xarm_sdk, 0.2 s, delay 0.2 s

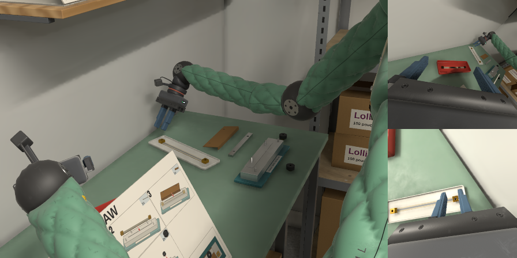R 913 -449 893, 21 58 -79, 94 -34 0, 27. L 719 271 1128, 58 -72 -38, -70 -68 22, 110. Base. Camera 116 865 1584, 41 -81 -42, -90 -44 -3
right.set_servo_cartesian([913.0, -449.2, 892.7, -179.9, -37.8, 70.3])
right.set_gripper_position(208)
left.set_servo_cartesian([718.5, 270.8, 1128.5, 150.0, -63.8, -18.5])
left.set_gripper_position(850)
base.move(0.0, 0.0, 0.0)

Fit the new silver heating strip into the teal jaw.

right.set_servo_cartesian([915.1, -450.5, 851.2, -180.4, -37.8, 70.6])
left.set_servo_cartesian([718.8, 270.6, 1128.3, 150.1, -63.7, -18.5])
